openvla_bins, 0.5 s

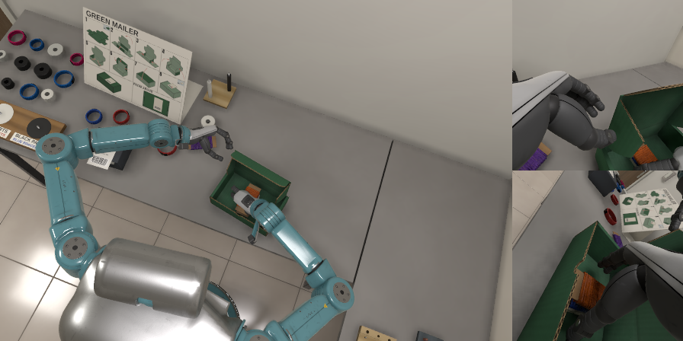R -34 116 1380, 5 19 98, -73 -66 17, 96, tips 16 -12 123, 21 106 124, 4 106 126. L -103 -61 1306, 59 65 49, -56 76 -33, 34, tips 16 -22 125, 21 -71 125, 4 -71 125. Base. Camera 1381, 5 -36 -93

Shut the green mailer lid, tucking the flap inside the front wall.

127 129 126 128 128 128 255 128 129 128 128 128 128 128 128 128 128 128 128 128 128 129 91 128 128 128 128 128 128 128 128 128 128 128 128
